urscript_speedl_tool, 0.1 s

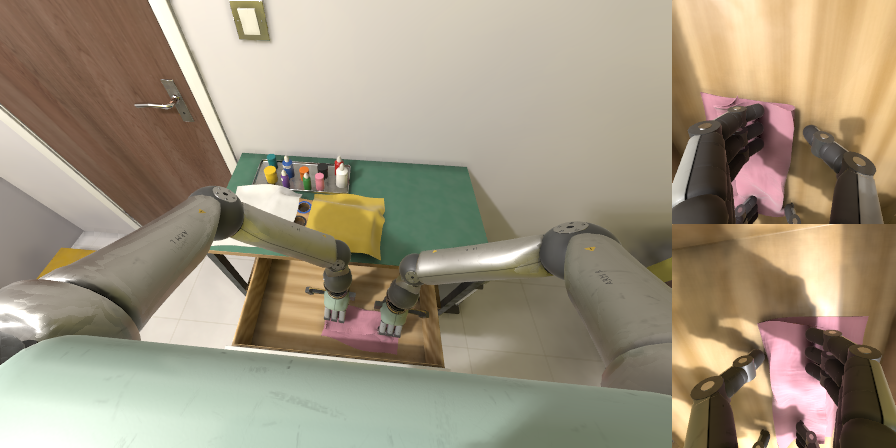R 168 854 202, 0 100 -3, -15 -3 -99, 47, tips 0 -32 144, 23 33 146, 0 32 147, -23 33 147. L 4 854 243, 0 100 -3, 19 3 98, 45, tips 0 32 145, 23 -31 146, 0 -31 147, -23 -31 147. Base. Head 5 56. Camera 1491, 0 83 56, 100 0 0

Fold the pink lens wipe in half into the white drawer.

speedl(in_tool([0.000, -0.008, 0.001, 0.00, 0.00, 0.00]), a=5) # right
rq_move(178) # right
set_thumb([0.000, 0.013, -0.002]) # right
set_index([0.000, 0.000, 0.000]) # right
set_middle([0.000, -0.011, -0.005]) # right
set_ring([0.000, -0.014, -0.005]) # right
speedl(in_tool([0.001, 0.011, 0.001, 0.00, 0.00, 0.00]), a=5) # left
rq_move(181) # left
set_thumb([0.000, -0.011, -0.001]) # left
set_index([0.000, 0.000, 0.000]) # left
set_middle([0.000, 0.010, 0.004]) # left
set_ring([0.000, 0.000, 0.000]) # left
set_base([0.000, 0.000, 0.00])
set_head([0.00, 0.00])
